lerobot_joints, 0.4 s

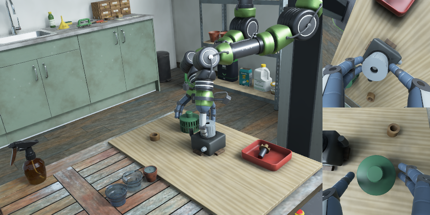R joints 4 -3 86 49 -70 55, 541 -161 819, 51 7 -86, 13 -99 0, 99, tips 0 -59 145, 12 57 147, -12 57 146. L joints -25 31 55 -23 -70 -122, 608 -5 862, -20 -11 -97, 86 46 -23, 57, tips 0 38 145, 12 -37 147, -12 -37 147. Torso joints 725. Camera 1341 674 1381, -57 -72 -40, -75 65 -10
{"right_j1.pos": 3.9, "right_j2.pos": -2.9, "right_j3.pos": 85.8, "right_j4.pos": 49.0, "right_j5.pos": -69.9, "right_j6.pos": 54.8, "right_grip.pos": 78, "right_thumb_x.pos": 0.0, "right_thumb_y.pos": -58.5, "right_thumb_z.pos": 145.4, "right_index_x.pos": 11.5, "right_index_y.pos": 57.2, "right_index_z.pos": 146.6, "right_middle_x.pos": -11.5, "right_middle_y.pos": 57.2, "right_middle_z.pos": 146.3, "left_j1.pos": -24.6, "left_j2.pos": 30.5, "left_j3.pos": 54.6, "left_j4.pos": -22.7, "left_j5.pos": -69.7, "left_j6.pos": -121.9, "left_grip.pos": 45, "left_thumb_x.pos": 0.0, "left_thumb_y.pos": 37.6, "left_thumb_z.pos": 144.9, "left_index_x.pos": 11.5, "left_index_y.pos": -37.1, "left_index_z.pos": 146.9, "left_middle_x.pos": -11.5, "left_middle_y.pos": -36.6, "left_middle_z.pos": 146.8, "t1.pos": 725.0}

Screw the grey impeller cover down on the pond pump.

{"right_j1.pos": 3.9, "right_j2.pos": -2.9, "right_j3.pos": 85.7, "right_j4.pos": 49.0, "right_j5.pos": -69.9, "right_j6.pos": 54.7, "right_grip.pos": 78, "right_thumb_x.pos": 0.0, "right_thumb_y.pos": -58.8, "right_thumb_z.pos": 145.4, "right_index_x.pos": 11.5, "right_index_y.pos": 56.9, "right_index_z.pos": 146.6, "right_middle_x.pos": -11.5, "right_middle_y.pos": 56.8, "right_middle_z.pos": 146.4, "left_j1.pos": -25.0, "left_j2.pos": 34.3, "left_j3.pos": 48.3, "left_j4.pos": -25.4, "left_j5.pos": -92.3, "left_j6.pos": -68.8, "left_grip.pos": 46, "left_thumb_x.pos": 0.0, "left_thumb_y.pos": 37.6, "left_thumb_z.pos": 144.9, "left_index_x.pos": 11.5, "left_index_y.pos": -37.4, "left_index_z.pos": 146.9, "left_middle_x.pos": -11.5, "left_middle_y.pos": -37.0, "left_middle_z.pos": 146.9, "t1.pos": 725.0}
